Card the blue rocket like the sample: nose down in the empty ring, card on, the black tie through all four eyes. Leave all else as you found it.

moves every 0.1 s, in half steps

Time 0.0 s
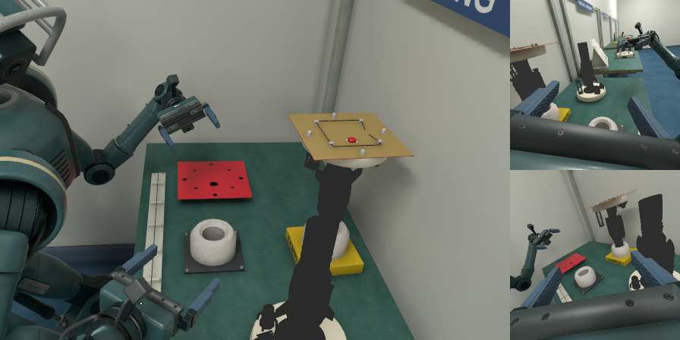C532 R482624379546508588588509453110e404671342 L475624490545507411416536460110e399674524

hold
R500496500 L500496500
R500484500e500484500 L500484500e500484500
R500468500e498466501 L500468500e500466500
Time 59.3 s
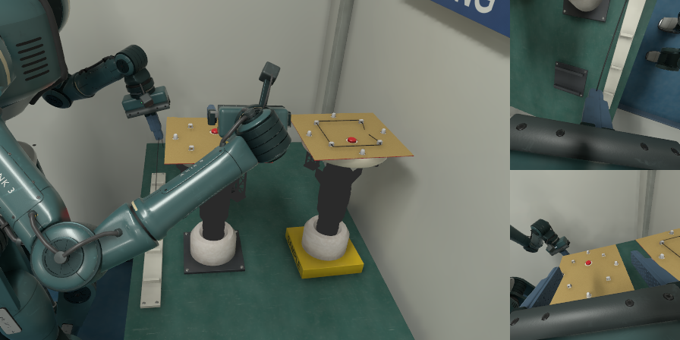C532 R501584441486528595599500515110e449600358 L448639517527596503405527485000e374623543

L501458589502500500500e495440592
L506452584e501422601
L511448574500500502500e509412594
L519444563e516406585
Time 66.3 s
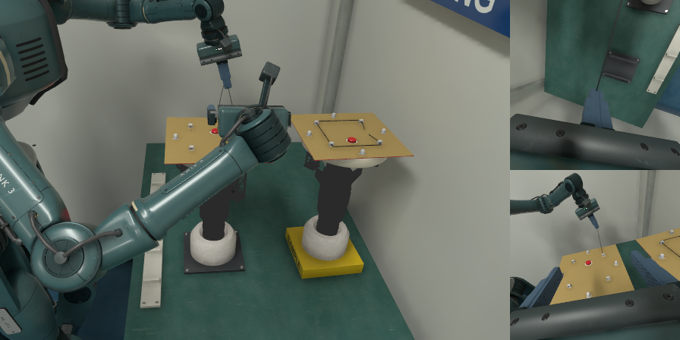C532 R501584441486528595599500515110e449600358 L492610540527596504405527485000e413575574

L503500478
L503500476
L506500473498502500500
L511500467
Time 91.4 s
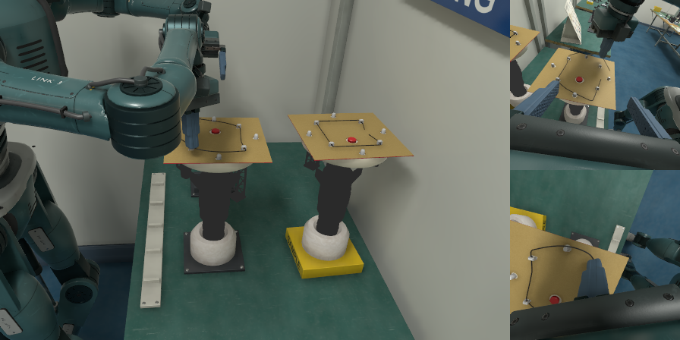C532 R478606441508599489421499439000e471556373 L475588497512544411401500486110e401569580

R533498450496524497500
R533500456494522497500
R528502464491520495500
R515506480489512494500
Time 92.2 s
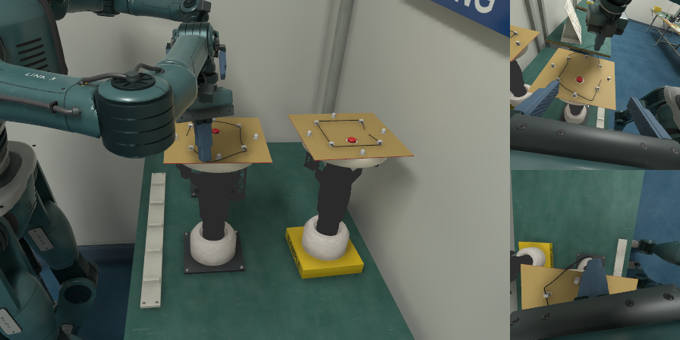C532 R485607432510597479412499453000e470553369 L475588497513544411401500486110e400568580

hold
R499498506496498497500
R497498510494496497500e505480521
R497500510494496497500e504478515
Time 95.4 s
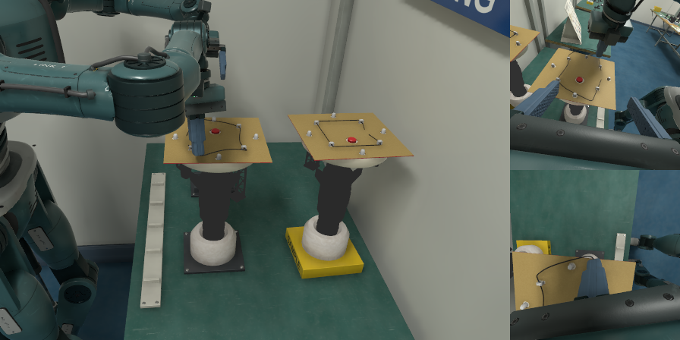C532 R480608440510597477409499458000e472550377 L475588497513544411401500486110e401568580

R487508520506514503500
R489508523508516503500
R489510523512516504500
R489510521514516504500
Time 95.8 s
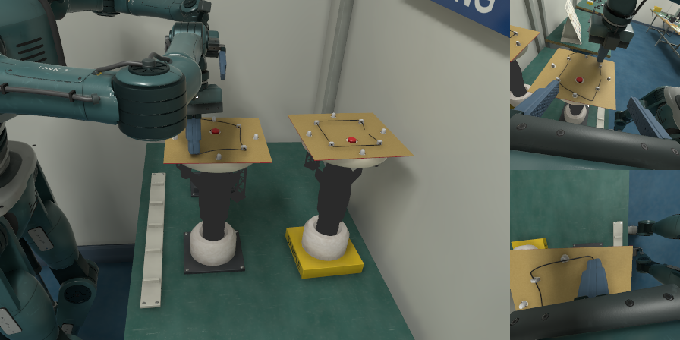C532 R478610445505598483405500469000e472553379 L475588497513544411401500486110e401568580

R492506511510510503500
hold
R500500500500500500500
hold
R500500500500500500522
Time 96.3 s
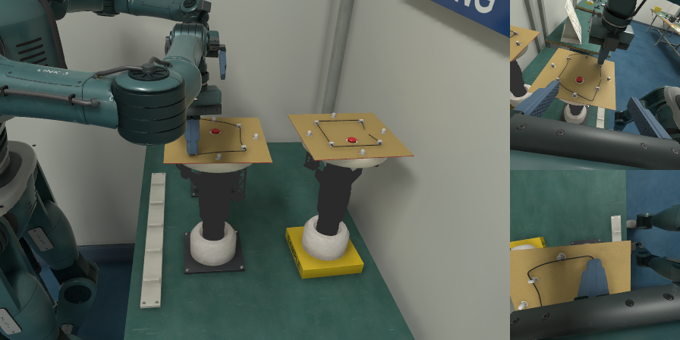C532 R477611445504599485404499472000e472554378 L475588497513544411401500486110e401568580

hold
hold
hold
hold
hold
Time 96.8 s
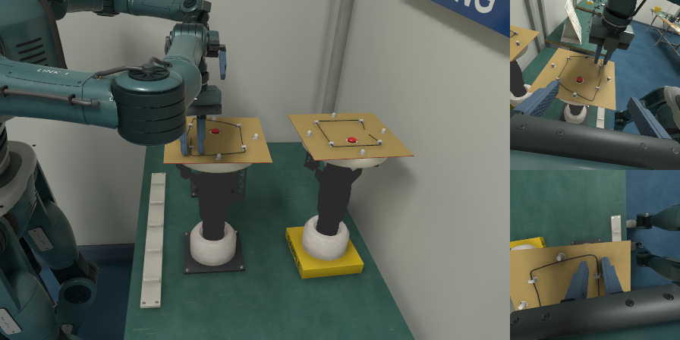C532 R477611445503599485404499472022e472554378 L475588497513544411401500486110e401568580

R500490500
R502480500500500500506
R502470498504500499500
R503464494508498497527
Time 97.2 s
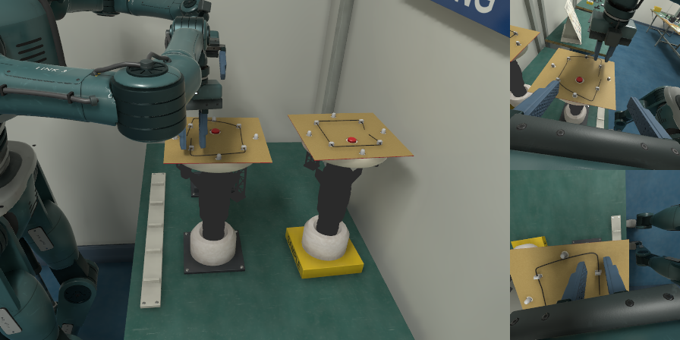C532 R477607445504599487404500472028e472552377 L475588497512544411401500486110e401568580

R508458487519498497500
R515456482529498496538
R517456478533496497500
R516456476533496495540
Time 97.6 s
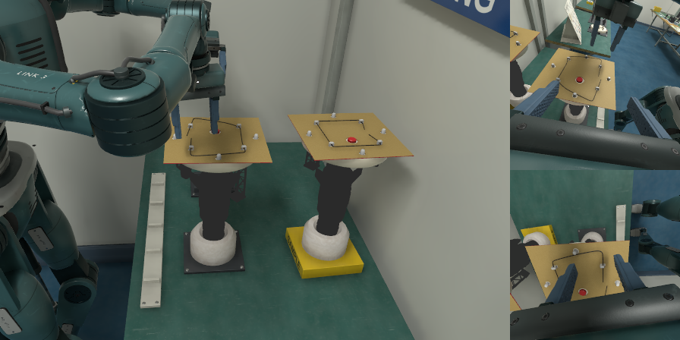C532 R480598442507600503405507471059e468551364 L475588497512544411401500486110e400568580

R515454478533498495534
R515456480531498496537
R512464484525496496500
R510474487519498497500
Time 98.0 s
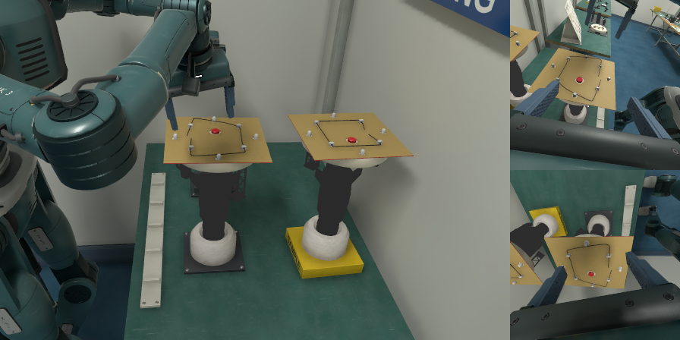C532 R483588437510595528406518472100e461552350 L475588496513544411401500486110e400568580

R505486495
R500496498502500500500
hold
hold
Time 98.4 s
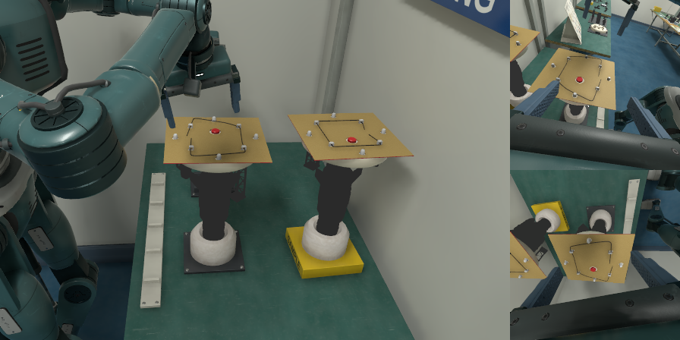C532 R484586436510594533406520472110e459553348 L475588497513544411401500486110e400568580

hold
hold
hold
hold
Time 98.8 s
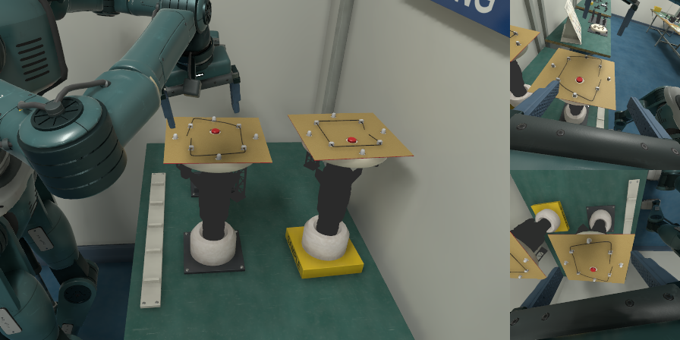C532 R484586436510594532406520472110e459553348 L475588497513544411401500486110e401568580

hold
hold
hold
hold
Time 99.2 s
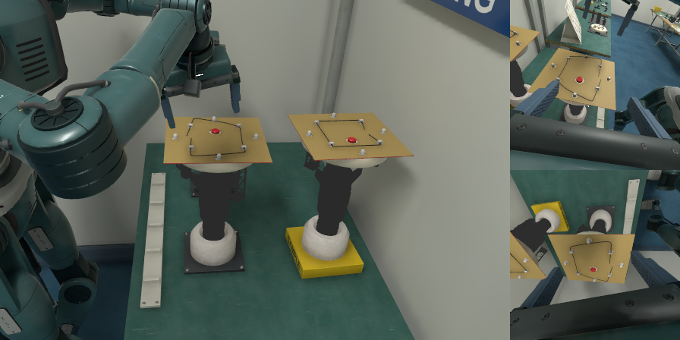C532 R484586436510594532406520472110e459553348 L475588497513544411401500486110e401568580

done
